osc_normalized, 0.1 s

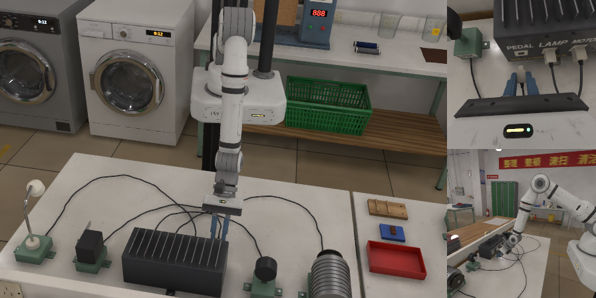R 675 -27 44, 62 -11 -78, -17 -99 0, 19. Camera 1617 -79 998, -82 4 -56, 1 100 6

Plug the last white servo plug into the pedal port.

[0.031, -0.015, 0.029, 0.000, 0.000, 0.000, 1.00]
